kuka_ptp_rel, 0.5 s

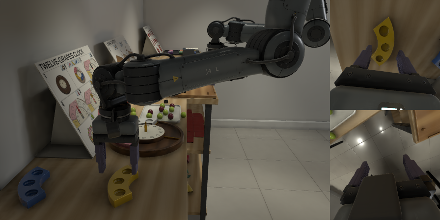R joints -23 -3 4 118 -10 -96 5, 300 -250 123, 0 0 -100, 0 -100 0, 94. L joints 4 6 31 80 -45 -85 -62, 403 431 56, 0 0 -100, 97 26 0, 66. Torso joints 669. Base. Camera 107 951 403, 31 -89 -33, -95 -33 0

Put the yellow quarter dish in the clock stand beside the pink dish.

R: PTP_REL {A1 -0.01, A2 0.02, A3 -0.03, A4 -0.08, A5 0.00, A6 0.08, A7 0.03}
L: PTP_REL {A1 -0.63, A2 2.81, A3 -4.50, A4 -5.39, A5 5.89, A6 5.88, A7 -2.02}
